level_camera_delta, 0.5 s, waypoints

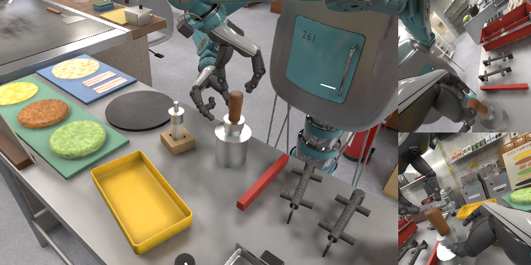R 55 425 628, 51 42 -75, -83 0 -56, 31, tips 15 15 124, 15 78 125, 6 44 74. L 84 327 586, 0 100 0, -100 0 1, 36, tips 15 -22 125, 24 -72 125, 6 -72 125. Base. Camera 544, 0 62 79, 100 -1 0

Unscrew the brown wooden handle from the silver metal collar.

R516510481500500500499t500500500i500500500m500499500 L500520504500499500501t500500500i500500500m500500500
